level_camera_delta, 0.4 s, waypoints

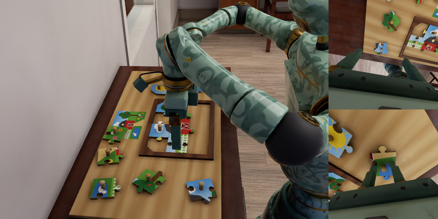R 78 698 1189, 0 100 0, 68 0 74, 38. L 13 504 646, 0 100 0, 14 0 99, 110. Base. Camera 1655, -3 57 82, 100 5 0

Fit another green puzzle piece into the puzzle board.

R500500500500500500462 L500500500
